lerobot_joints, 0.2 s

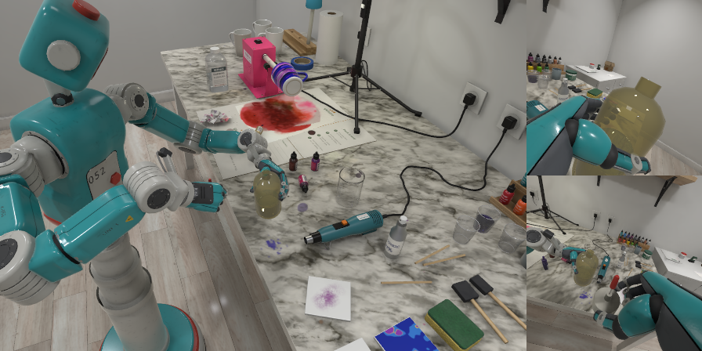R joints 91 42 -69 104 96 -60 44, 363 -8 285, -28 50 -82, 87 48 0, 16, tips 10 14 82, 11 49 83, 4 30 42, -7 28 37, -14 27 34. L joints 22 38 -5 97 91 -45 27, 417 145 192, 16 -94 -30, -99 -15 -6, 54, tips 11 8 81, 14 -56 83, 3 -55 85, -8 -56 81, -18 -56 72. Torso joints 341. Camera 656 -434 759, -31 71 -64, 91 40 0
{"right_j1.pos": 91.1, "right_j2.pos": 42.2, "right_j3.pos": -68.7, "right_j4.pos": 104.0, "right_j5.pos": 95.5, "right_j6.pos": -59.8, "right_j7.pos": 44.0, "right_grip.pos": 25, "right_thumb_x.pos": 10.4, "right_thumb_y.pos": 14.2, "right_thumb_z.pos": 81.7, "right_index_x.pos": 10.6, "right_index_y.pos": 49.4, "right_index_z.pos": 82.7, "right_middle_x.pos": 4.2, "right_middle_y.pos": 30.0, "right_middle_z.pos": 41.6, "right_ring_x.pos": -6.6, "right_ring_y.pos": 28.5, "right_ring_z.pos": 36.6, "right_little_x.pos": -14.3, "right_little_y.pos": 27.3, "right_little_z.pos": 33.9, "left_j1.pos": 21.7, "left_j2.pos": 37.8, "left_j3.pos": -5.2, "left_j4.pos": 96.6, "left_j5.pos": 91.1, "left_j6.pos": -44.8, "left_j7.pos": 27.5, "left_grip.pos": 86, "left_thumb_x.pos": 11.4, "left_thumb_y.pos": 8.5, "left_thumb_z.pos": 80.6, "left_index_x.pos": 13.7, "left_index_y.pos": -56.4, "left_index_z.pos": 83.4, "left_middle_x.pos": 2.8, "left_middle_y.pos": -55.4, "left_middle_z.pos": 84.7, "left_ring_x.pos": -8.4, "left_ring_y.pos": -56.2, "left_ring_z.pos": 81.2, "left_little_x.pos": -18.1, "left_little_y.pos": -56.0, "left_little_z.pos": 72.1, "t1.pos": 340.6}

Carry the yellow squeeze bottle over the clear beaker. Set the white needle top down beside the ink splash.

{"right_j1.pos": 92.5, "right_j2.pos": 37.9, "right_j3.pos": -72.5, "right_j4.pos": 106.9, "right_j5.pos": 83.4, "right_j6.pos": -57.5, "right_j7.pos": 60.4, "right_grip.pos": 1, "right_thumb_x.pos": 13.3, "right_thumb_y.pos": 42.1, "right_thumb_z.pos": 69.8, "right_index_x.pos": 14.1, "right_index_y.pos": 19.0, "right_index_z.pos": 69.5, "right_middle_x.pos": 4.2, "right_middle_y.pos": 30.1, "right_middle_z.pos": 41.6, "right_ring_x.pos": -6.7, "right_ring_y.pos": 27.8, "right_ring_z.pos": 37.2, "right_little_x.pos": -14.1, "right_little_y.pos": 27.3, "right_little_z.pos": 33.9, "left_j1.pos": 18.6, "left_j2.pos": 41.7, "left_j3.pos": -2.2, "left_j4.pos": 100.2, "left_j5.pos": 79.9, "left_j6.pos": -38.0, "left_j7.pos": 39.1, "left_grip.pos": 62, "left_thumb_x.pos": 9.0, "left_thumb_y.pos": -12.0, "left_thumb_z.pos": 82.6, "left_index_x.pos": 13.6, "left_index_y.pos": -41.8, "left_index_z.pos": 81.7, "left_middle_x.pos": 3.3, "left_middle_y.pos": -37.4, "left_middle_z.pos": 80.3, "left_ring_x.pos": -7.3, "left_ring_y.pos": -49.1, "left_ring_z.pos": 79.9, "left_little_x.pos": -17.4, "left_little_y.pos": -56.0, "left_little_z.pos": 72.3, "t1.pos": 340.6}
